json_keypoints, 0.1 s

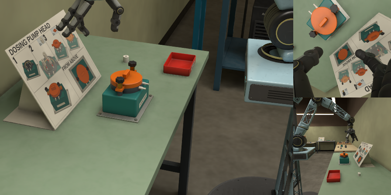R 673 128 292, 0 0 -100, 79 61 0, 77, tips 0 -58 176, 30 121 160, 0 42 178, -30 121 160. Camera 248 1566 856, 15 -86 -48, -98 -19 3
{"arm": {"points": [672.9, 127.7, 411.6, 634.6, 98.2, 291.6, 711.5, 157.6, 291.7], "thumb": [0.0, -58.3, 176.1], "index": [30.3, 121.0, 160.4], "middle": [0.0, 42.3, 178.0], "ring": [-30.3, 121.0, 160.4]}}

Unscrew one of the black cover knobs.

{"arm": {"points": [661.2, 135.1, 405.5, 626.3, 117.2, 285.4, 696.4, 153.3, 285.6], "thumb": [0.0, -49.3, 176.1], "index": [30.3, 124.4, 157.0], "middle": [0.0, 31.3, 178.0], "ring": [-30.3, 124.4, 157.0]}}
